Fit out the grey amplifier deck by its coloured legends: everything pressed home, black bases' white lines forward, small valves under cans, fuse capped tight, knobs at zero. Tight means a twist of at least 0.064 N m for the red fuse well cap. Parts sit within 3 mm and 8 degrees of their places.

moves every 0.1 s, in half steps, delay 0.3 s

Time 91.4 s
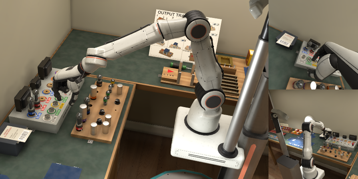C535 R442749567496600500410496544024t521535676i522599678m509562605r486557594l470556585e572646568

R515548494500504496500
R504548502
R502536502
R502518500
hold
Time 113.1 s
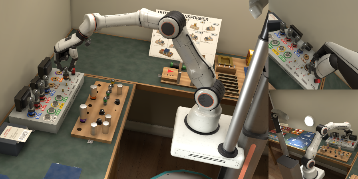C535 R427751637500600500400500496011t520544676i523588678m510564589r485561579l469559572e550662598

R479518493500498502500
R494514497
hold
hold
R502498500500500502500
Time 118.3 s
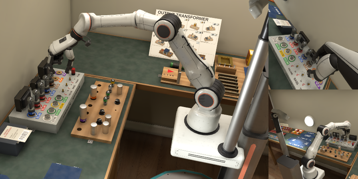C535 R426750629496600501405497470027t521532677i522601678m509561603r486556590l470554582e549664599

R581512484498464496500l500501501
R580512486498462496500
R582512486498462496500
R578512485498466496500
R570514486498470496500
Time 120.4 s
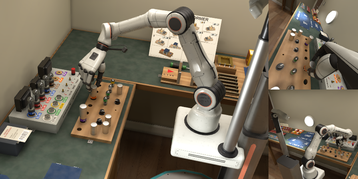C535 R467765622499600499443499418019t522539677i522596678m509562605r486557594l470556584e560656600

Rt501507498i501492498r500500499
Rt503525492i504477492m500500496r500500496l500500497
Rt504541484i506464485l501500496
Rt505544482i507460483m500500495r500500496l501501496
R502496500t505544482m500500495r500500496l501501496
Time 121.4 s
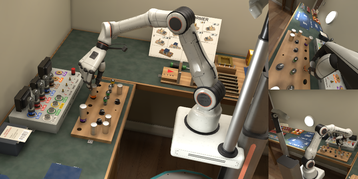C535 R467761622498600499443499418012t521543676i521591677m509562597r486557586l470557577e562655600

R423468535500520500500
R412486542500524500500m500501496r499501497l500501498
R406490545500526500500r499502498
R408492543500526502500
R408492543502526504500
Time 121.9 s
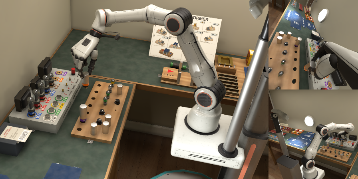C535 R451749629499600499431499428013t521543676i521591677m509563591r486559581l469559573e555661603

R408492543502526504500
R410492541502526504500
R423494535502522504500
R440494529503518504500
R453500522503514504500
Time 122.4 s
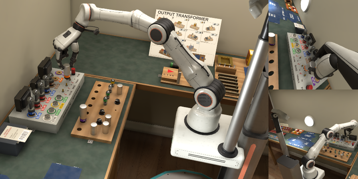C535 R428747640500600498417499445013t521543676i521591677m509563589r486560580l469559573e543675609

R466512514502510504500
R481522508
R494512503502502502500
hold
hold
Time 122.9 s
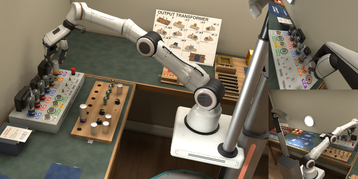C535 R415748647499600499410499456013t521543676i521591677m509563589r486560580l469559573e532694614

hold
R500502498500502500500
R500504498500504500500
R500508498
R502508500
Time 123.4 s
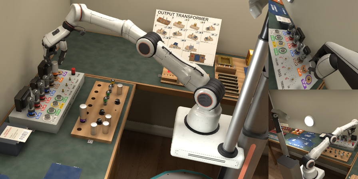C535 R414750647498600500410498457013t521543676i521591677m509563589r486560580l469559573e532695614

R502512500
R502510500
R502506498
hold
hold
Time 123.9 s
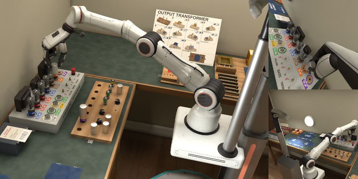C535 R414753647498600500409498458013t522543676i521591677m509563589r486560580l469559573e532695613

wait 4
R504498498
hold
hold
hold
R502506498
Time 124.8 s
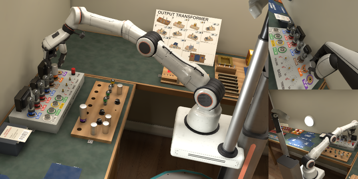C535 R414753647498600500409498458013t522543676i521591677m509563589r486560580l469559573e532694613

R502516498
R502522498
R502526498
R502534498
R502540500
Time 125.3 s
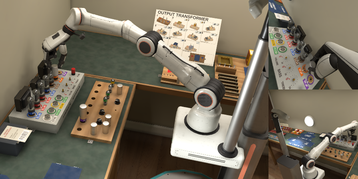C535 R414755647498600500409498458013t522543676i521591677m509563589r486560580l469559573e532694613

R502540500
R502540500
hold
hold
R502524500
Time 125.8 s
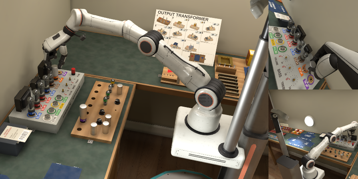C535 R414755647497600500409497459013t522544676i521591677m509563589r486560580l469559573e533693613

R502510500
R502500500
R502490500
R502488500
hold
hold
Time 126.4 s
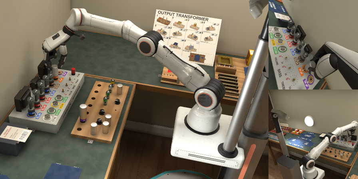C535 R414755647498600500409498458013t522543676i521591677m509563589r486560580l469559573e533694613

R502490500t502523493i504478493
R502492500t499500500i500499500
Rt500499500i500501500
R502496498t500499500i500501500
R504500498t500499499i500501499
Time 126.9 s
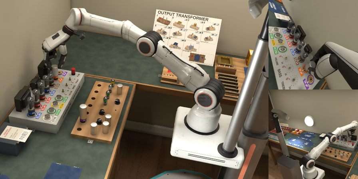C535 R414755647498600500409498458014t522542676i522591678m509563589r486560580l469559573e532694613

R502502498t500498500i500502500
R502484498t500491500i500508500m500499506r500500504l501498503
R504468497t500493500i500508500m500498510r500498505l501497505
R512466483500506500500i500504500m500498510r501496506l501496505
R522476470500510500500i500499500m499500508r500498508l501499506
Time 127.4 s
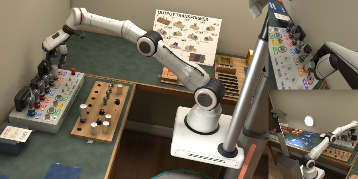C535 R414754647498600500409498459019t522539676i521595678m509563589r486560580l469559573e532693613

R525480461500512500500m499501506l501500505
R530488453500514500500m500500503r500501505l500501504
R535500446500518500500m500500502r500500503l500500503
R539504442500520500500
R544504433500522500500m500501501r500500501
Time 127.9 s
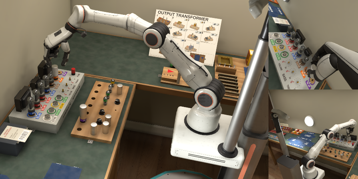C535 R418747640498600500406498466027t522533676i522601678m509562604r486557591l470556582e538680608

R552504424500524498500
R557506416500526498500
R557506416500528498500m500500501
R557508416502528498500
R554506420502528498500
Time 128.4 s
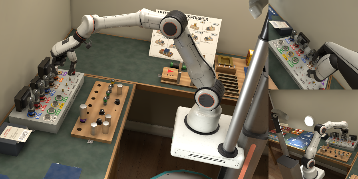C535 R429749622498600499401498487027t522533676i522600678m509562605r486557593l469556584e553659594

R549506425500524498500
R545506431498522498500
R542506437500522498500
R542504437500522498500
R542504437500522496500
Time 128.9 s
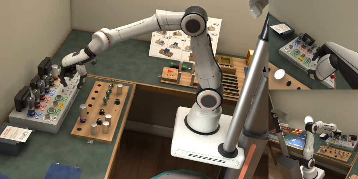C535 R445751598497600500401497515027t522533676i522600678m509562605r486557593l469556584e573646578

R542506437500522496500
R544506433500524498500
R541512443500522498500
R526528465498512498500
R512540485498506498500
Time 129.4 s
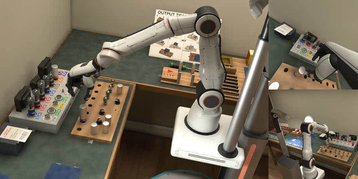C535 R455752582497600501406497534027t522533676i522600678m509562605r486557593l469556584e581643573

R502538498
R502530500
hold
hold
hold
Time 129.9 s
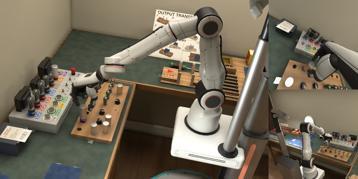C535 R459761575498600501409498542027t522533676i522600678m509562605r486557593l469556584e582643571

hold
hold
hold
R502500502
R502500504
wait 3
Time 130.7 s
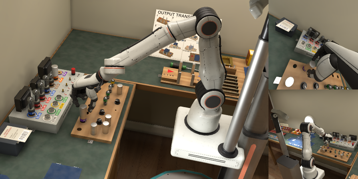C535 R459762575498600501409498542027t522533676i522600678m509562605r486557593l469556584e581643571

R500498502t500503500i500497500
hold
R500498502t500503500i500496500
Rt499503500i499496500
hold
Rt500502500i500496500
Rt500502500i500496500
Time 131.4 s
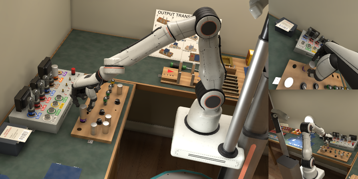C535 R459762576498600501409498542023t522535676i522598678m509562605r486557593l469556584e580643571

Rt500502500i500496500
Rt500503500i500496500
Ri499500500
Rt501506499i501492498m500500499
R502496500t502522494i504476492m500500496r500501497l501500497
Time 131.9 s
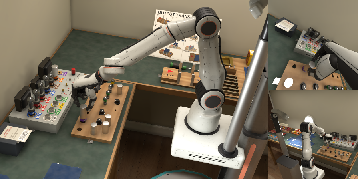C535 R459762576498600501409498542017t521539676i521592678m509562605r486557593l469556584e580643571

R502480500t504537486i507461484m500499495r500500496l501501496
R499460506t505542483i508459482m500500495r500500496
R488452531500496500500t505543483i507459481m500500495r500500496l501501496
R475454557500490500500m500500496r500500496
R464460578498488500500m500500496r500501496l500501497
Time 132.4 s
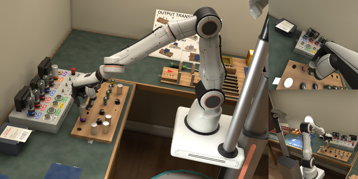C535 R459759576498600501409498542013t522541676i524589678m509561601r486557590l470556581e581643571

R457464589500488500500m500500496r499501496l500501497
R456466593500488502500m500500496r499501496l500501497
R456464593500486502500m500500496r500501496l500501497
R459466592502486502500
R459466592502486502500m500501497r500502498l500501498
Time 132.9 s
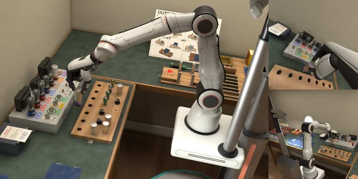C535 R450748594499600500406499534013t522542676i522589677m510562594r486558584l470558576e579644574

R459466592500488502500
R459464592502488502500m500502499r499502499
R459466592502486502500
R459464592502486502500
R459466590500488502500
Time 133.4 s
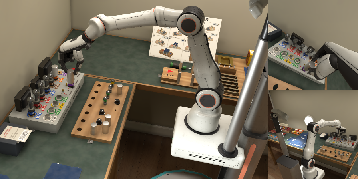C535 R438739619499600500402499521013t522542676i522589677m510563589r486560580l469559573e568648584

R459466592500488502500
R462474582502490502500
R465476576502490502500
R467492571502490502500
R467520569502490502500
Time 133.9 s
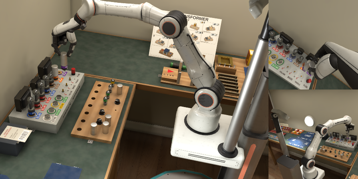C535 R425730647499600500400499508014t522542676i522589677m510564589r486561580l469559572e550663600

R474548551500494502500
R486566529500498502500
R495564511
R500546502
R502526498502500502500
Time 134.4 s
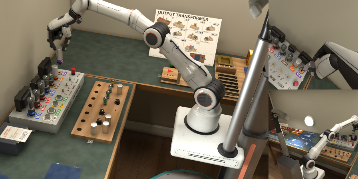C535 R417736662499600500400499500014t522542676i522589677m510564589r486561580l469559572e539681612

R502508498
hold
hold
hold
hold
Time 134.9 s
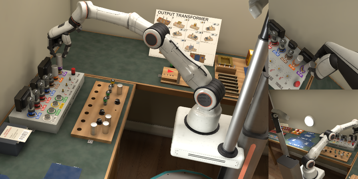C535 R417746663499600500400499500014t522542676i522589677m510564589r486561580l469559572e539683612

hold
R503498494
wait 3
R498500500498500500500
R496506500
R498510500498500500500
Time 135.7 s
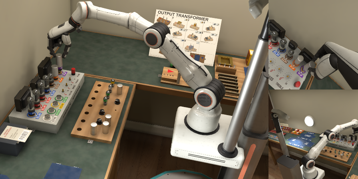C535 R417746662498600500400498500014t522542676i522589677m510564589r486561580l469559572e539682612

R500508498
R502508498
R502512498
hold
R502512498
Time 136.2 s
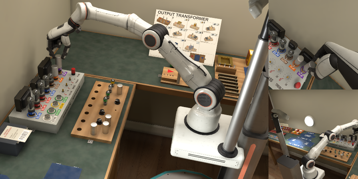C535 R416748662499600499400499500014t522542676i522589677m510564589r486561580l469559572e538684613

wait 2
R502506498
R504500498
R504496498
R504492498
R502494500
R502500502
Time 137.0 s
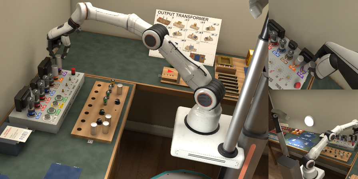C535 R416748662499600499400499500014t522542676i522590677m510564589r486561580l469559572e538684613

R502510502
R502512500
R502506498
R504498498502500500500
hold
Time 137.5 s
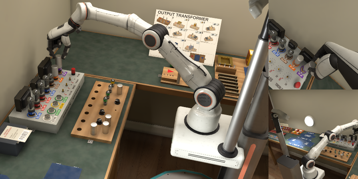C535 R416749663499600499400499500014t522542676i522590677m510564589r486561580l469559572e538685613

hold
R502508498
R502518498
R502524498
R502526498
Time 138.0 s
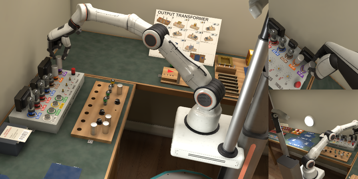C535 R416750663499600500400499500014t522542676i522590677m510564589r486561580l469559572e538684613

R502534498
R502540498
R502540500
R502540500
hold
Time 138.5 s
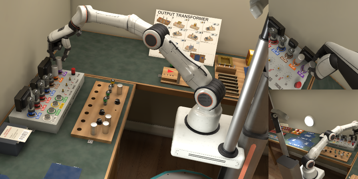C535 R416752663498600500400498500013t522542676i522590677m510564589r486561580l469559572e538684613

hold
R502526500
R502510500
R502498500
R502488500
R504486500
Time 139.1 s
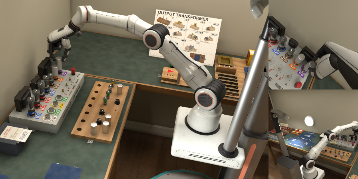C535 R416752662498600500400498500013t522542676i522590677m510564589r486561580l469559572e538684613

hold
hold
R502490498t503532489i506468488
Rt501511497i502489497
R502492498t500499500i500501500
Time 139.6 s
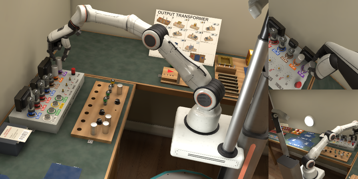C535 R416751662499600499400499500014t522542676i522590677m510564589r486561580l469559572e538684613

R502496498
Rt500499500i500501500
Rt500499500i500502500
R502486498t500495500i500505500m500499502r500499502l500499502
R506468497500502498500t499494500i499506500m500499508r500498506l500500504
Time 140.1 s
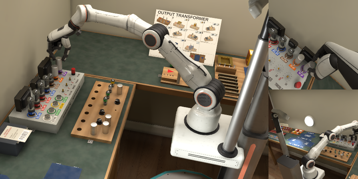C535 R416751663498600500400498500017t522539676i522592678m510564589r486561580l469559572e538684613

R519452492500506500500t499497500i499503500m499497510r500499505l501497507
R532452488500510500500i500501500m499499510r500498509l501499504
R546472483500516500500m500498505l501497505
R555502480500518500500m500500503r500499506l501498504
R561518477500518500500m500501503l501498504
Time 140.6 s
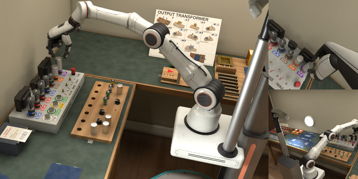C535 R418743662499600500400499503024t521534676i521598678m509561598r486559586l469557578e542677610

R567520476500522500500m500501503r500500502l501500503
R578524471500526498500
R584524468502528498500m500501502
R591526467502530498500
R591526467500528498500
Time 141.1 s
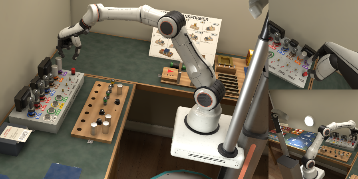C535 R432745657497600500402498520024t521534676i522598678m509561604r486557593l470555584e554661602

R593528467500530498500
R588528468500530496500
R586528468500528496500
R580524471500526498500
R580524471500526498500
